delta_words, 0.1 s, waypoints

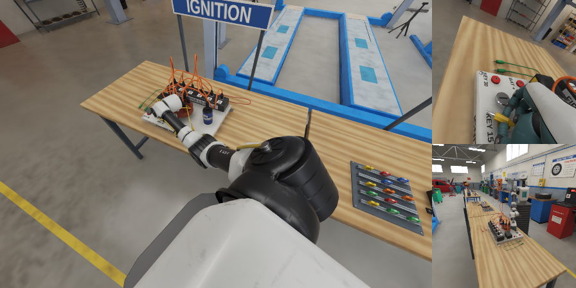R -309 629 598, -21 98 -3, -58 -10 80, 1, tips 17 34 106, 18 57 108, 7 44 67, -10 41 59, -21 39 54. Base. Head -50 55. Camera 664, 1 83 56, 100 -2 0

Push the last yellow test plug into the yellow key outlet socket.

R up 6 away 1 close 1t501506497i501492496m500500500r500501498l500500499 B500500501
